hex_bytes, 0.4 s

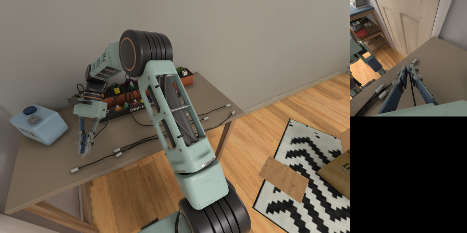R -340 502 327, -14 67 -73, -99 -11 9, 11. Base. Camera 1347, 0 71 70, 100 0 0

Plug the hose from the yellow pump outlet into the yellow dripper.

8BF7A95F48205025D7FFE800800800
